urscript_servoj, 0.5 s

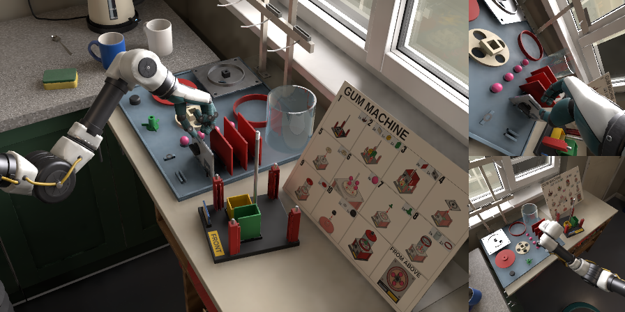R joints 44 17 81 -14 -91 6, 576 -448 115, -13 -31 -94, 90 -43 1, 14, tips 15 33 123, 24 61 125, 6 62 125, -10 40 66, -21 39 59. Torso joints 362. Base. Camera -272 -1088 969, 63 40 -66, 54 -84 0
servoj([0.7593, 0.2948, 1.4176, -0.2413, -1.5930, 0.1125])
rq_move(219)
set_thumb([0.015, 0.033, 0.123])
set_index([0.024, 0.061, 0.125])
set_middle([0.006, 0.062, 0.125])
set_ring([-0.010, 0.040, 0.066])
set_little([-0.021, 0.039, 0.059])
set_torso([0.362])
set_base([0.000, 0.000, 0.0000])

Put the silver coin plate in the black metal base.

servoj([0.7121, 0.2913, 1.4036, -0.2426, -1.5392, 0.1414])
rq_move(209)
set_thumb([0.015, 0.031, 0.124])
set_index([0.023, 0.063, 0.126])
set_middle([0.006, 0.063, 0.125])
set_ring([-0.010, 0.041, 0.065])
set_base([0.000, 0.000, 0.0001])
